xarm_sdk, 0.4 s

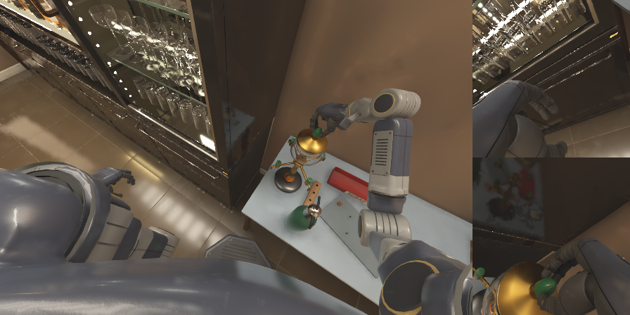R 546 -189 447, 0 0 -100, 77 64 0, 18, tips 14 26 125, 24 60 125, 6 59 125, -10 43 56, -22 42 51. L 233 461 325, 0 0 -100, -98 20 0, 41, tips 15 -19 124, 24 -75 126, 6 -74 126, -10 -40 66, -21 -39 59. Base. Head 12 60. Camera 99 14 936, 49 10 -86, 21 -98 0
right.set_servo_cartesian([546.4, -189.2, 447.5, 179.7, -0.1, 129.8])
right.set_gripper_position(160)
right.move_thumb(14.4, 26.5, 124.6)
right.move_index(23.6, 60.0, 125.0)
right.move_middle(5.6, 59.1, 124.8)
right.move_ring(-10.1, 42.6, 56.0)
right.move_little(-21.9, 41.5, 50.7)
left.set_servo_cartesian([233.1, 461.1, 325.3, -179.7, -0.1, -101.3])
left.set_gripper_position(360)
left.move_thumb(14.9, -18.8, 124.3)
left.move_index(23.8, -74.7, 125.8)
left.move_middle(6.3, -74.1, 125.5)
left.move_ring(-9.8, -40.2, 65.9)
left.move_little(-21.1, -39.1, 59.4)
base.move(0.0, 0.0, 0.0)
head.move(11.9, 59.7)

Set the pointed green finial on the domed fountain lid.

right.set_servo_cartesian([546.9, -190.0, 442.6, 179.9, -0.1, 108.0])
right.set_gripper_position(27)
right.move_thumb(15.4, 52.2, 115.9)
right.move_index(21.6, 50.5, 121.5)
right.move_middle(5.5, 45.6, 117.7)
right.move_ring(-10.2, 42.8, 56.0)
right.move_little(-21.3, 41.0, 51.1)
left.set_servo_cartesian([233.0, 461.2, 325.3, -179.7, -0.2, -101.3])
left.move_thumb(14.9, -18.9, 124.3)
left.move_index(23.5, -75.1, 125.8)
left.move_ring(-9.8, -40.7, 65.7)
left.move_little(-20.8, -39.0, 59.5)
head.move(12.0, 59.7)
